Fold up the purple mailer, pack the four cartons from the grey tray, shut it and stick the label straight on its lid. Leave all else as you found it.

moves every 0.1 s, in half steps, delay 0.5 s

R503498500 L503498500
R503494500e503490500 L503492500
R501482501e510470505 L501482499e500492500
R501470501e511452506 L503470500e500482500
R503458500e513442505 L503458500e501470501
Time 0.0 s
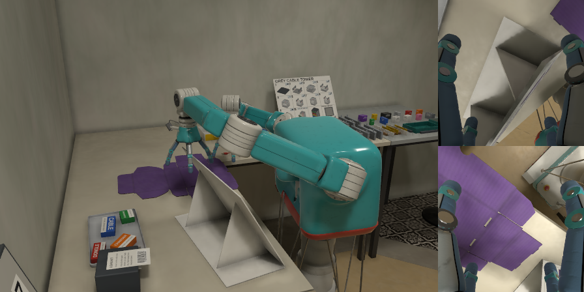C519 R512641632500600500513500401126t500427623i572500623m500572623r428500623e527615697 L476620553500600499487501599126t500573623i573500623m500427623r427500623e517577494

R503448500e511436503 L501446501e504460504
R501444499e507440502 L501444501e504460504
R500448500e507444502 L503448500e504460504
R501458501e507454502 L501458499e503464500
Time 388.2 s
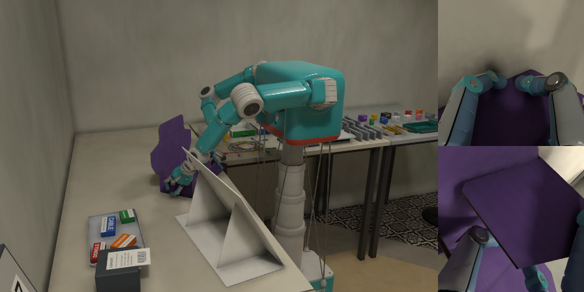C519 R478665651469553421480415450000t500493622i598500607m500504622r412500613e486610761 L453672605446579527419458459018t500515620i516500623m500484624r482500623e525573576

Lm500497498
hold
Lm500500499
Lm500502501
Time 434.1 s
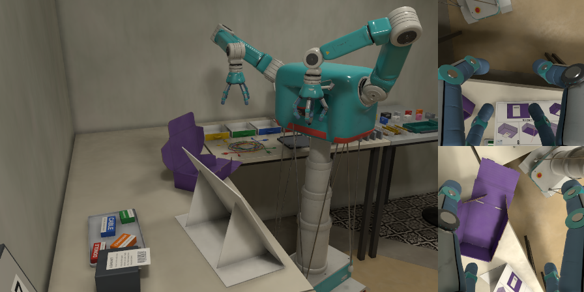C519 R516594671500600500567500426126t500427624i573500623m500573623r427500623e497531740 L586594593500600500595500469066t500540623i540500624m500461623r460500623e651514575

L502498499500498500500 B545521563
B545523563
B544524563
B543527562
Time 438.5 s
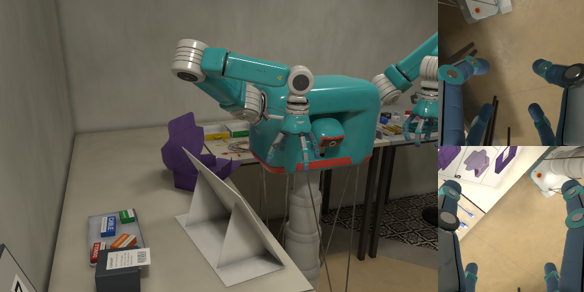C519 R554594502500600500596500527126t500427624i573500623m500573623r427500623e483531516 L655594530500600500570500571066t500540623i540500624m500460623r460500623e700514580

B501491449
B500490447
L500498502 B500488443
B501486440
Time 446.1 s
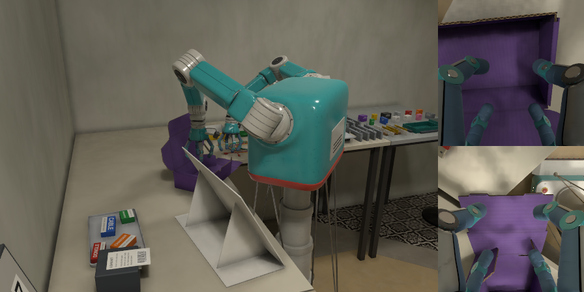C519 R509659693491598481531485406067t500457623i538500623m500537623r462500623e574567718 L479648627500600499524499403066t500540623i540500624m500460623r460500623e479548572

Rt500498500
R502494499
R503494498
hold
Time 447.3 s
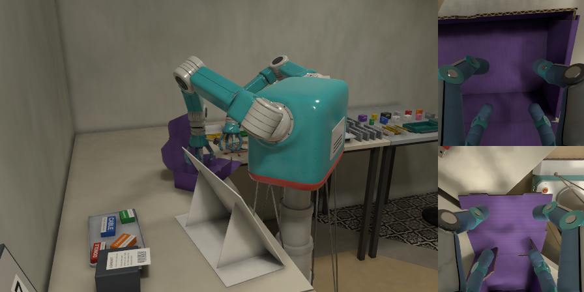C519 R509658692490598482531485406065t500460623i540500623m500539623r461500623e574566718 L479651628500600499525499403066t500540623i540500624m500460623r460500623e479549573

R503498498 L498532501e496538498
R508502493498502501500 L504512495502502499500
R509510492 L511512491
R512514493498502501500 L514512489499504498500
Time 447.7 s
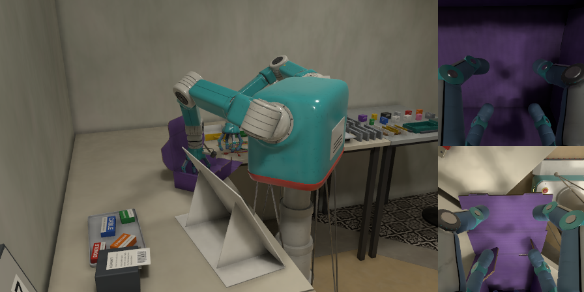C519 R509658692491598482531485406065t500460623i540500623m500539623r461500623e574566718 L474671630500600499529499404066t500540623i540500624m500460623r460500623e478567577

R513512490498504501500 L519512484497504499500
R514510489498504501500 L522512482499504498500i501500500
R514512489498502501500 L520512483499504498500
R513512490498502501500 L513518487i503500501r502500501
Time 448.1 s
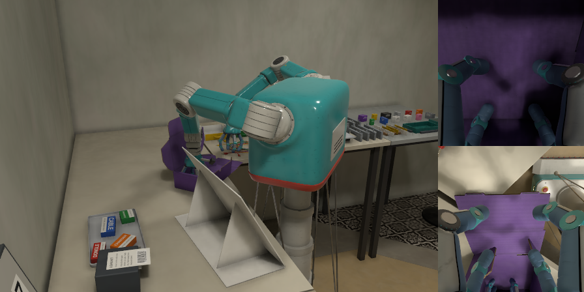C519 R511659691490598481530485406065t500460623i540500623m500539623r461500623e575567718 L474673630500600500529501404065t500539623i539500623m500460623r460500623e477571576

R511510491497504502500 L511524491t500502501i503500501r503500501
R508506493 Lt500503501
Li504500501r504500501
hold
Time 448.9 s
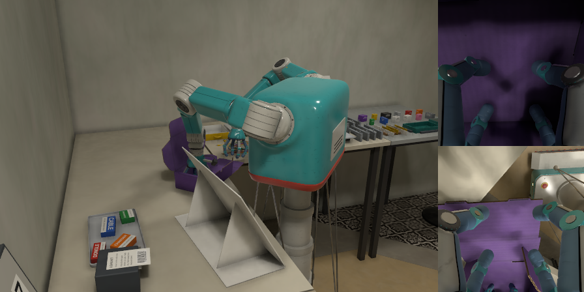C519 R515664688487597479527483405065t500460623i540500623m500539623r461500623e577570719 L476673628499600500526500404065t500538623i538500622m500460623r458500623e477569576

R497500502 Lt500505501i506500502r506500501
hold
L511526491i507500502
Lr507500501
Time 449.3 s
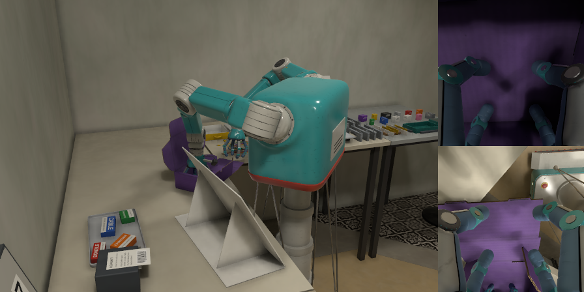C519 R515664688488597479527483405065t500460623i540500623m500539623r461500623e577570719 L476673628499600500526500404065t500538623i538500622m500460623r458500623e477569576

Lt500506501
L511520491i508500502
L511512491r508500500
L513508490t500505501i508500502
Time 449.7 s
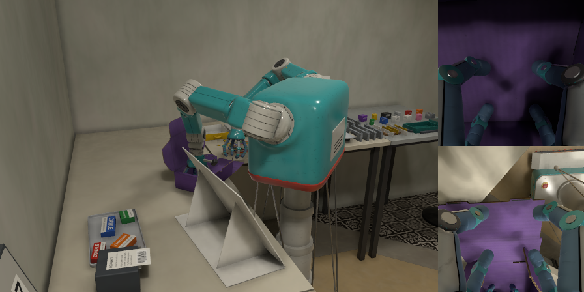C519 R515665688488597479527483405065t500460623i540500623m500539623r461500623e577570719 L476673628499600500526501404065t500538623i538500623m500460623r459500623e477569576

L517506490
L517506490t500501499i503500500m500502499
L515506491499502498500t500493498i492500498m500509498r507500498
L512506493t500488497i484500496m500516496r512500496
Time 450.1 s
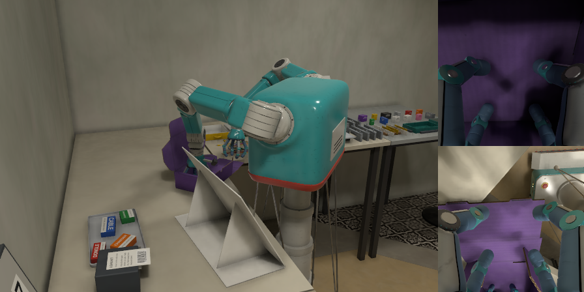C519 R515665688488597479527482405065t500460623i540500623m500539623r461500623e577570719 L476673628499600500526500403068t500542624i539500623m500460624r459500624e477569576

L509506495500502500500t500486498i481500496m500516496r514500496
Lt500502501i505500501m500492501r491500501
L501502502m500487503r486500503
L499508503t500507502i513500502r487500503
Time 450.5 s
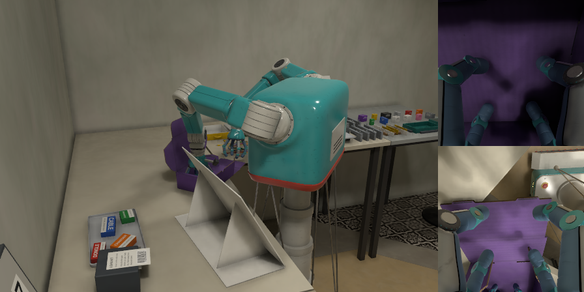C519 R515665688488597479527482405065t500460623i540500623m500539623r461500623e577570719 L478673627500600500526500403070t500544624i541500623m500461623r465500623e477568576

L499516498t500506501i508500501m500492501r492500501
L499518498t500506501i507500501m500492501r492500501
L499520498t500506502m500492502r491500502
Lt500506502i507500502m500491502r491500502
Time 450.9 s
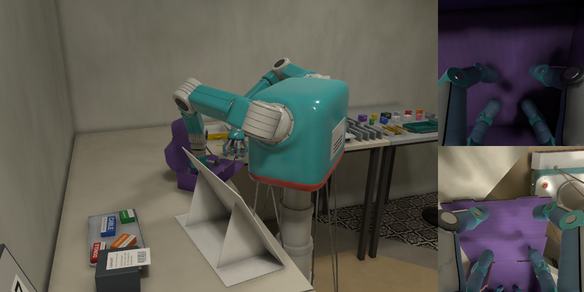C519 R515664688488597479527483405065t500460623i540500623m500539623r461500623e577570719 L479674626500600500525500403056t500536622i533500622m500467622r467500622e477568576

Lt500506502i507500502m500491502r491500502
Li507500502m500490502r490500502
R481502495500498500500 Lt500506501m500490501
R452506486 Li507500501m500490501r490500502
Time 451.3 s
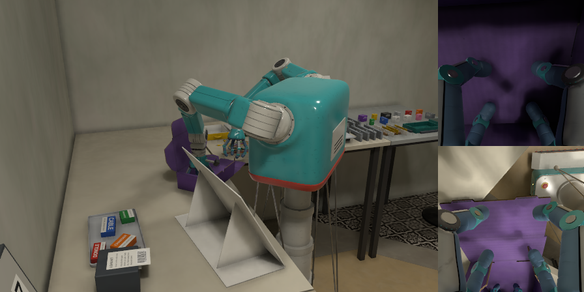C519 R515664688487597479527483405065t500460623i540500623m500539623r461500623e577570719 L479674627500600500525500403060t500538622i537500622m500464622r464500622e477569576

R432508480499498503500 Lt500506501m500490501
R428510477499496503500 Li508500501r489500502
R449506470e448510480
R484498458501500502500 Lt500506501
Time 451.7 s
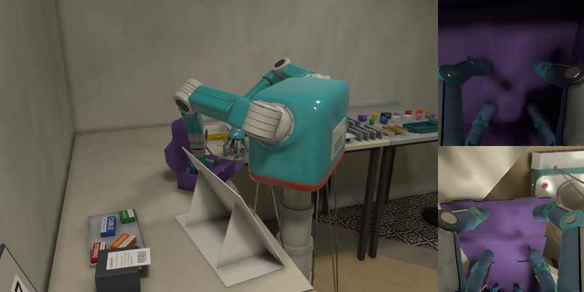C519 R515665688487597479527483405065t500460623i540500623m500539623r461500623e577570719 L479673627500600500525500403063t500539623i538500623m500463623r463500623e477569576

R502492445 Lm500494501r488500501
R502494433501504502500 Lt500506501i507500501
R486494434503508505500 Lm500495501r488500501
R470496438504512511500 Lt500506501m500496501r489500501
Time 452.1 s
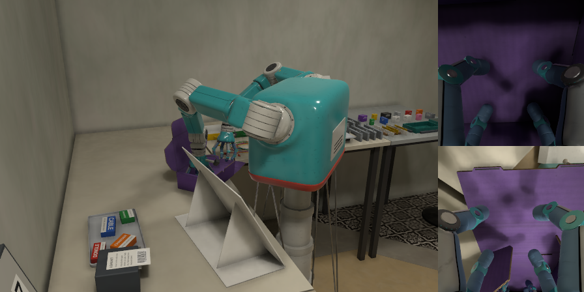C519 R500667681487597478530482406065t500460623i540500623m500539623r461500623e564574715 L479673627500600500526500403067t500539623i539500623m500459623r462500623e477568576

R459498450506516515500e458498476
R452498463506518515500
R452500475505516513500 Lt500506501m500496501
R458502488504514511500 Lm500497501r491500502
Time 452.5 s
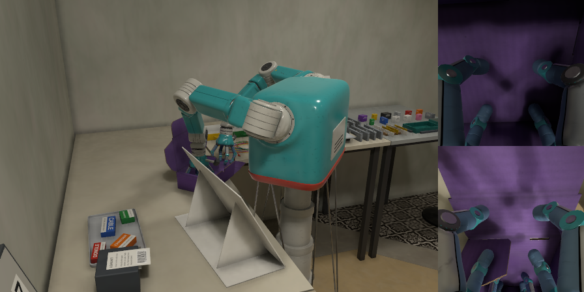C519 R500665668484597479527484405065t500460623i540500623m500539623r461500623e558572712 L479673627500600500526500403068t500540623i540500623m500458623r460500623e477568576

R472502496502510508500r498500501
R488500500 Lr492500502
R512498509498494497500r496500501 Li505500501m500498500
R542496519495484487500r495500500
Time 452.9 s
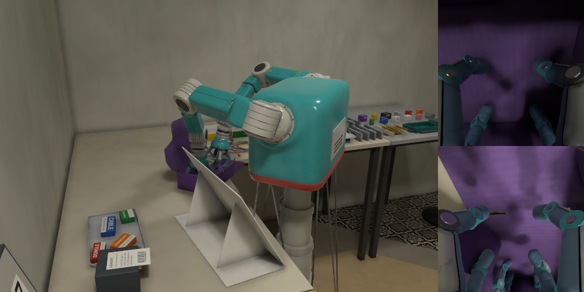C519 R492665659473595485518490402065t500460623i540500623m500539623r461500623e552573708 L478673627500600500526500403068t500540623i540500623m500459623r459500623e477569576

R562498538492478479500r496500500 Lr493500501
R561498559492478479500 Lm500499500
R550502573493482484500r499500500
R535508575494488490500r502500500 Li504500501
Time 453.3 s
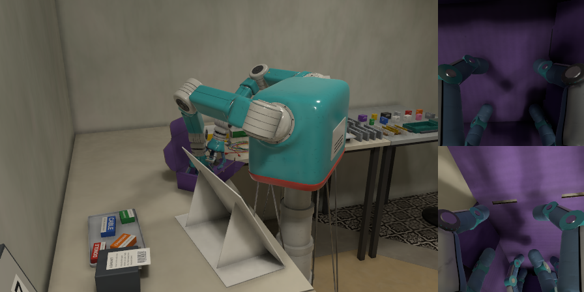C519 R488665658469594487514491401065t500460623i540500623m500539623r461500624e550574706 L478673627499600500526500403068t500540623i541500623m500459624r459500623e478568576

R529510571497492495500 Lt500505500m500501500
R533508567498494497500e546502519 Lr494500501
R543504544e539494514 Lt500504500
R557502510 Li503500502r494500502
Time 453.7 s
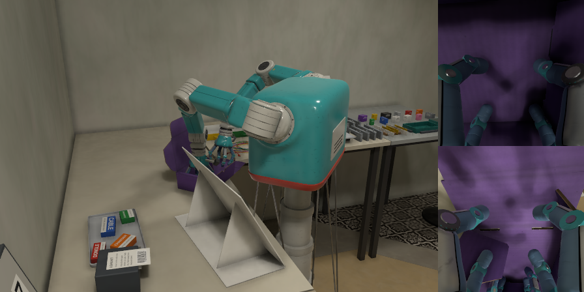C519 R500665668483596480526485405066t500460623i540500623m500539623r458500624e557571711 L478673627499600500526500403069t500540623i541500623m500458623r459500623e478568576

R549498473499500498500 Lm500502500r495500502
R527500444 Lt500503501
R494500450501498497500 Lt500502501
R464498479
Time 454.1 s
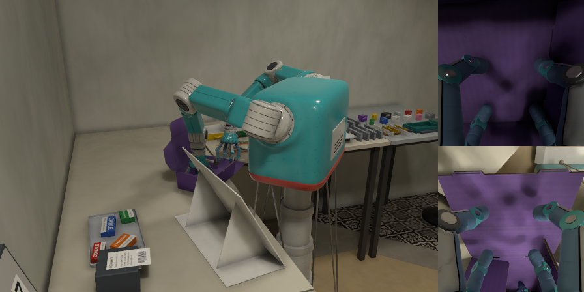C519 R509668684487596477531482407066t500460623i540500623m500539623r460500624e570572717 L478673627499600500526500403070t500541623i541500623m500458623r459500623e477568576

R446496499499498498500 Lt500501500i502500501r496500502
R441494498499496498500
R441494484499496498500 Lt500500501
R444496468499498498500e444508473 Lt500499500
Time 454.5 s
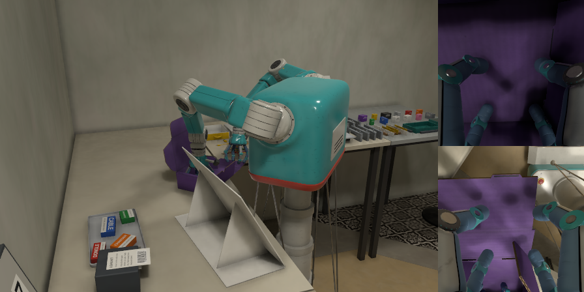C519 R516668676488596476531481407066t500460623i540500623m500539623r460500624e573570718 L478673627499600500526501403069t500542623i541500623m500460623r459500623e477568576

R450496455497494495500 Lr497500502
R461496446495488491500 Li501500501
R477496442493484488500 Lt500499500
R491498442490484487500m500501500 Lt500499500
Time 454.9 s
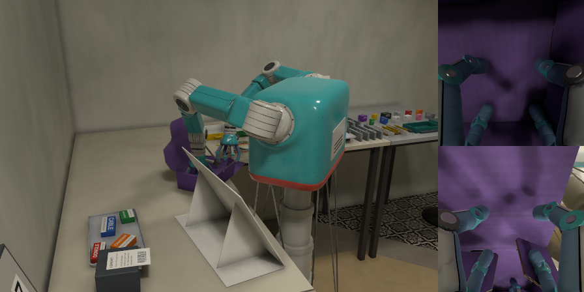C519 R505667674490597476533480408066t500460623i540500623m500540623r460500624e564573715 L478673627499600500526500403068t500542623i541500623m500460623r459500623e477568576

R503498450491484489500r499500499 Lt500498500i500500501
R510498462492486491500
R509498476496492493500 Lr497500501
R503500489498496497500m500502500 Li499500501
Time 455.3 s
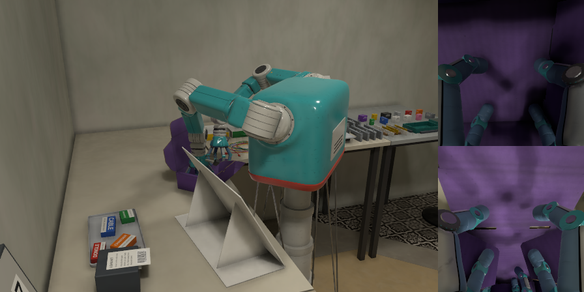C519 R496666662499596472540475412065t500460623i540500623m500539623r461500624e551576707 L478673627499600500526500403068t500541623i541500623m500460623r459500623e477568576

R497488502500500500500e500486500 Lt500497499
R494468513502506503500 Lr498500501
R492448521504508507500 Li498500501
R491436528506510506500 Lt500500501
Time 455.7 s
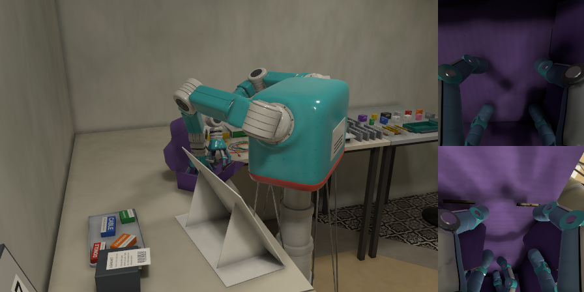C519 R498666653508594467546467418065t500460623i540500623m500539623r460500623e547579704 L478673627499600500526500403068t500541623i541500623m500460623r459500623e477568576

R503446547505520509500 Lt500501501r498500502
R530474573502534515500e578462545
R554496587498546520500m500499500 Lt500502500i497500501r499500502
R564502581494556525500
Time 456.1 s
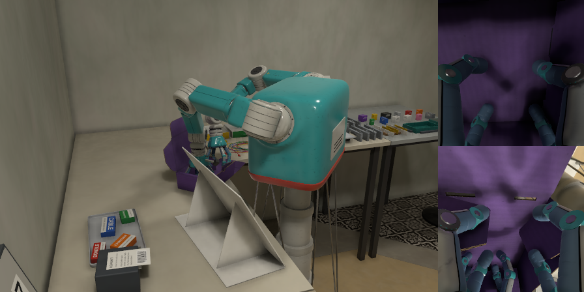C519 R497660655505595468544469416066t500460623i540500623m500540623r460500623e548574706 L478673627499600500526501403065t500538623i541500623m500460623r459500623e477568576

R566508561490560527500
R566512537486558527500
R562514521483552526500e615516518 Li496500501
R551512512486544523500e603538509 Lr500500502
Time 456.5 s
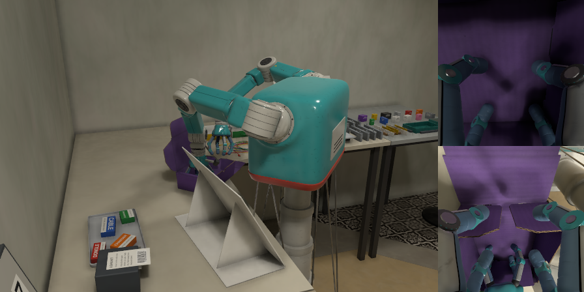C519 R502653670487595470526474407067t500460623i540500623m500540623r460500623e565566715 L478673627499600500526500403065t500538623i541500623m500460623r459500623e477568576

R542512508491540520500e593546503
R536514509492538518500e584552497
R533514508495538519500e575550493 Li495500501
R531516505495538519500e566550489 Le497518502
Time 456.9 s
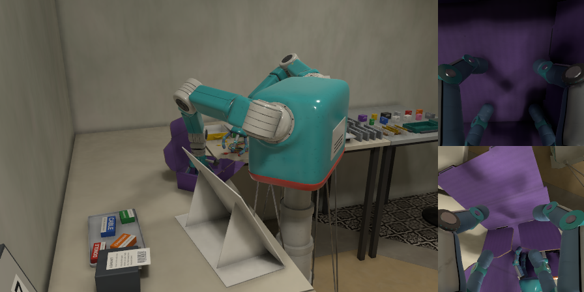C519 R516655680456586473491466406066t500460623i540500623m500540623r460500623e592566721 L478673627499600500526501403066t500540623i541500623m500460623r459500623e477568576

R528516504495538519500
R532522502498542520500 Li495500501r501500501
R533526501500548523500
R535528500499554526500 Li494500501
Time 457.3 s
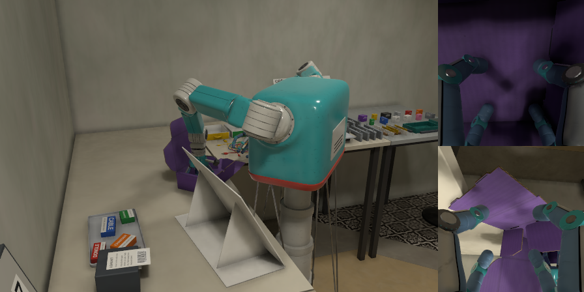C519 R525658682438577483470457415066t500460623i540500623m500540623r460500623e611577720 L478673627499600500526501403067t500540623i541500623m500460623r459500623e477568576

R537534499500560528500
R532532499501554525500
R518516499502532515500 Lr502500501
R504504500 Li494500500
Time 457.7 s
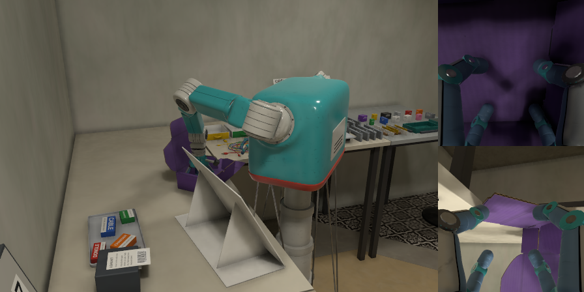C519 R532663683425566503452449429066t500460623i540500623m500540623r460500623e624590716 L478673627499600500526501403067t500540623i541500623m500460623r459500623e477568576

hold
hold
Li493500500r503500501
hold
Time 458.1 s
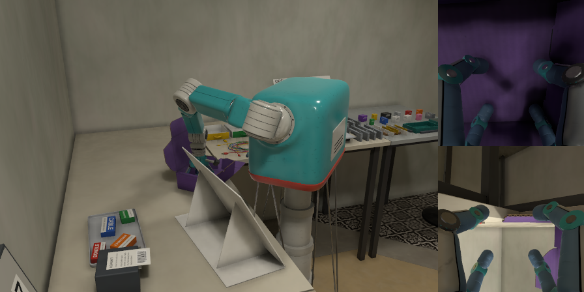C519 R539669683421553532439439449066t500460623i540500623m500540623r460500623e633609707 L478673627499600501526501403067t500540623i541500623m500460623r459500623e477569576

R497500499 Lt500499500
hold
Li492500500r504500501
Lr504500502
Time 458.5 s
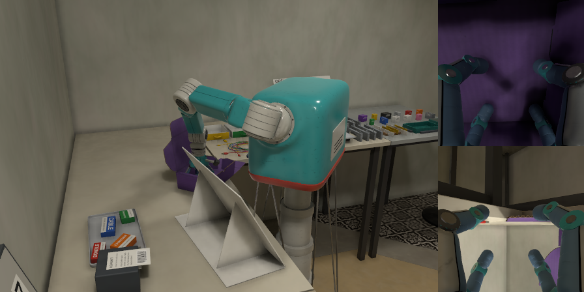C519 R539669684421553532439440449066t500460623i540500623m500540623r460500623e633610707 L478673627499600500526501403067t500540623i541500623m500460623r459500623e477569576

hold
R498500501t500498500i502500500m500502500r498500500
R496524500503508505500t500494500i507500500m500507500r494500500 Lr505500501
R493558500506520515500t500494500 Li491500500
R488576500507524516500m500505500
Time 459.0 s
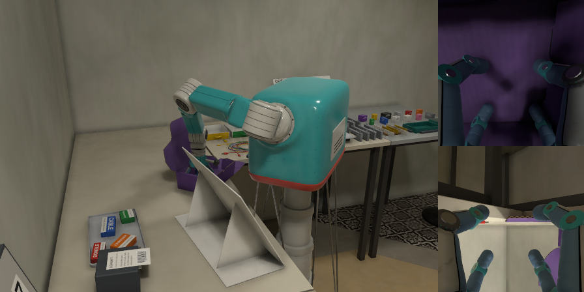C519 R539669683421553532439440449066t500460623i540500623m500540623r460500623e633610707 L478673627499600500526501403066t500540623i541500623m500460623r459500623e477569576

R483576503508520514500
R471554510505512509500e475554466
R461526516e466526494 Li490500500r505500501
R467494519e477500512
R484466516500496500500
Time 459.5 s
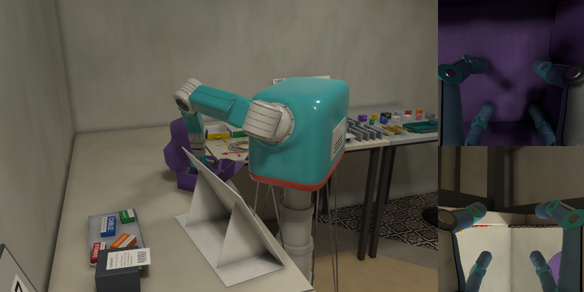C519 R538678684422546541438437453077t500455623i545500623m500545623r455500623e634624698 L478673627499600500525501403066t500539623i541500623m500460623r459500623e477568576

R493448516500488500500 Li490500500r506500501
R493438516499480498500
R488432514497468495500
R481428511497454490500 Li489500500
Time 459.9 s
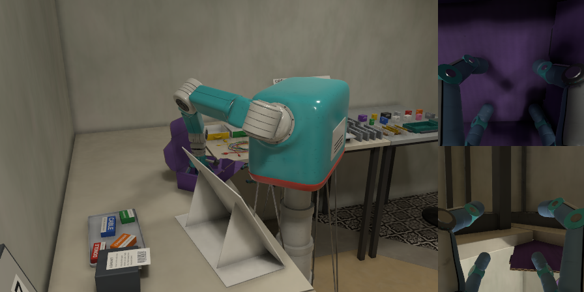C519 R532687686423541549438435456078t500454623i546500623m500546623r454500623e628631694 L478673627499600500526501403066t500539623i541500623m500460623r459500623e477568576

R473428505497436483500m500502500
R463432496497420479500
R464444491498426480500 Lr507500500
R471462490500444481500
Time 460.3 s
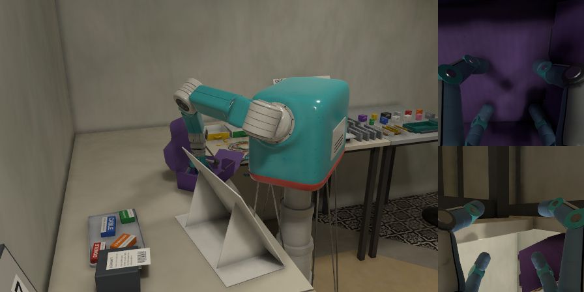C519 R530676689418541539443435449078t500454623i546500623m500545623r454500623e630618704 L478673627499600500526501403066t500539623i541500623m500460623r459500623e477568576

R475474489502458485500
R479478492503466489500
R482482492501472490500 Lr508500500
R480482491501472490500
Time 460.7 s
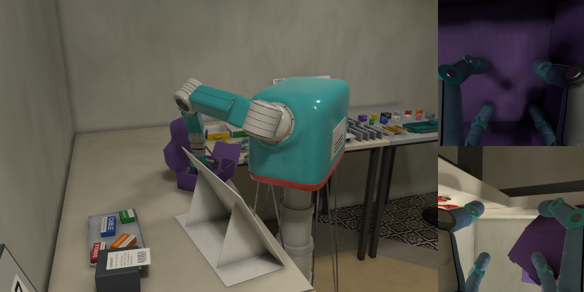C519 R525662689414551501464440429078t500454623i546500623m500546623r454500623e626595715 L478673627499600500526501403066t500539623i540500623m500460623r459500623e477568576

R477484488504472491500m500502499 Li488500499
R476484487507472489500
R475484485507472489500e431452497
R475484485508472490500m500502500 Lr509500500
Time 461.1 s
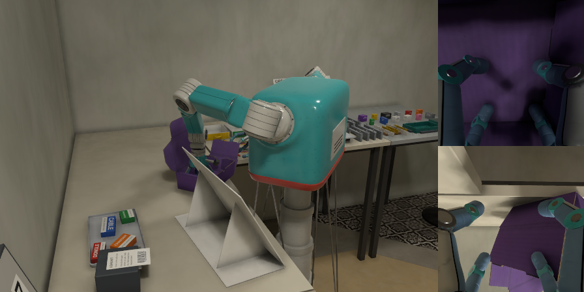C519 R519655685426560470487444418078t500454623i546500623m500546623r454500623e611576720 L478673627499600501526501403066t500539623i540500623m500460623r459500623e477568576

R479486484507472489500 Lt500501500
R466482474511462487500
R447476454520442483500e376446464
R441476444525444483500e370446449
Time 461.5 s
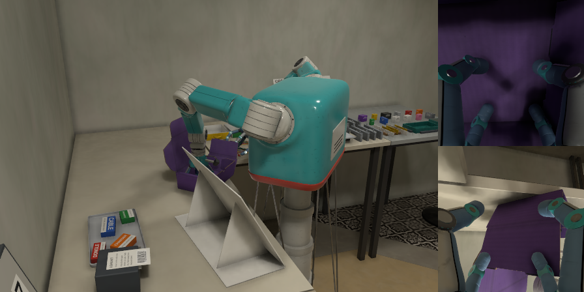C519 R516652682437566459499447415079t500454623i546500623m500546623r454500623e599567721 L478673627499600501526501403066t500539623i540500623m500460623r459500623e477568576

R452484443520468486500m500502501 Li490500500
R466494446515490491500m500501501 Lt500501501
R471502455514498492500 Lr509500501
R475512461514500492500
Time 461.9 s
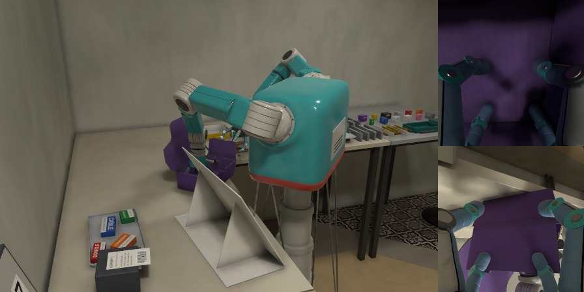C519 R510648676458576450521454414079t500454623i546500623m500547623r454500623e577554716 L478673627499600500525501403066t500539623i539500623m500460623r459500623e477568576

R477524469513502495500
R484532477513502495500 Li494500500
R487534487512500493500
R490532492514500492500 Li495500500
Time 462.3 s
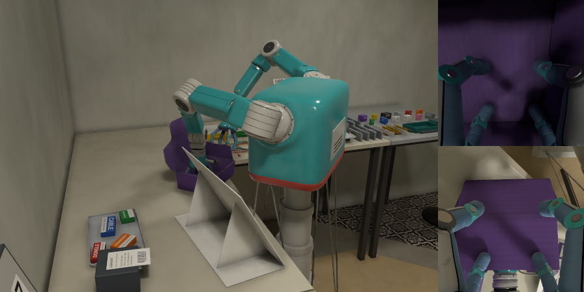C519 R501646664477586455535464414078t500454623i546500623m500546623r454500623e557546704 L478673627499600500525500403066t500540623i539500623m500460623r460500623e477569576

R493528497515502494500 Li496500500
R496520500513500495500m500498500r500500501 Li497500500r508500500
Lt500501500
Rm500497500r499500501 Li498500500
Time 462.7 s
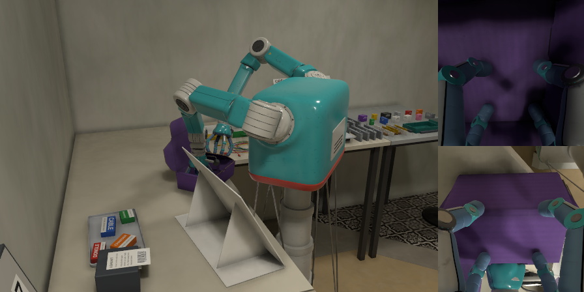C519 R497652658481591463533471410080t500454623i546500623m500548623r454500623e544544694 L478673627499600500525500403066t500540623i536500623m500460623r460500623e477568576

Li499500500
Lr508500500
R500508500505500497500t500505500i495500500m500495499r505500500 Li500500501
R503518501515500491500m500495500
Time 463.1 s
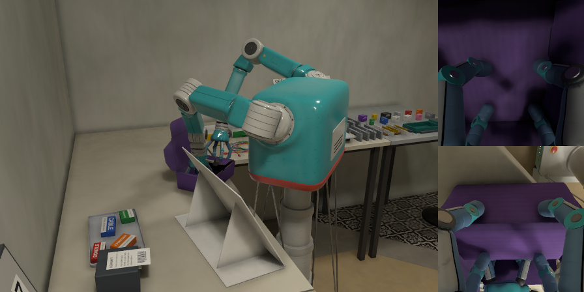C519 R496657657486595472532478408081t500454623i546500623m500548623r454500623e538544687 L478673627499600500526500403066t500540623i536500623m500460623r460500623e477569576

R504524500522500487500t500505500i495500500e461500439 Li501500501
R503526501522500487500t500505500i495500500m500495500e467512452 Lr507500500
R505528504519500489500t500505500i495500500m500495500r505500500e473516463 Li501500501
R505526504517500490500t500505500i495500500m500495500r505500500e477518469 Li502500501
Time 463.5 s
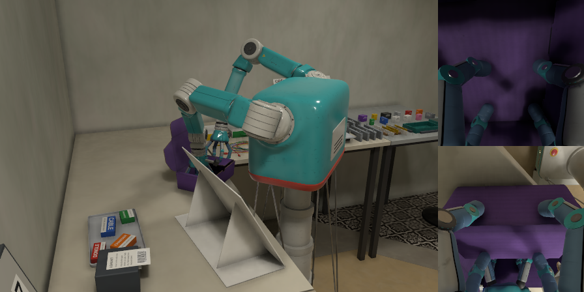C519 R496657657486595473532478408080t500454623i546500623m500547623r454500623e537544685 L478673627499600500526500403066t500540623i537500623m500460623r461500623e478568576

R502522503515500491500t500505500i495500500m500501500r501500500e481518476
R500518504514500492500t500505500i495500500r499500500e484516477 Li503500501r506500500
R501514506510500494500t500505500i495500500m500502500e488514484
R501512506t500505500i495500500e495510496
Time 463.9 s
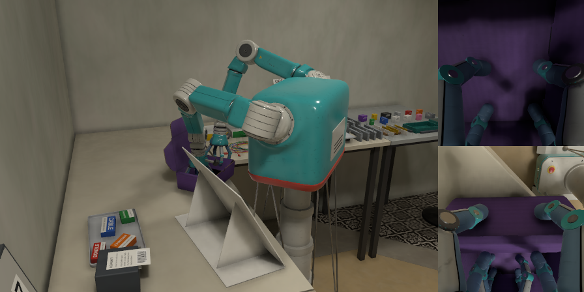C519 R497662657492599486531489406070t500460623i541500623m500543623r456500623e531544676 L478673627499600500526500403066t500540623i537500623m500460623r461500623e477569576

R500508504t500505500i495500500e498512504 Li504500501
R502506503t500505500i496500500 Lr505500500
Rt500505500i496500500 Li505500502
R502500503t500505500i496500500
